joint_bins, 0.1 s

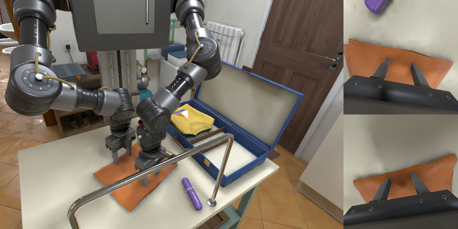R joints 62 10 -116 103 -66 -34 155, 317 -88 21, 0 0 -100, -46 89 0, 56. L joints 70 -9 -122 65 -57 -7 16, 456 -15 22, 0 1 -100, 47 -88 0, 56. Torso joints 896. Base. Camera 921 -190 624, -75 39 -54, 42 91 7

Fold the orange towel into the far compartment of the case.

128 128 128 127 128 128 127 129 128 128 128 127 128 128 128 130 128 128 128 128
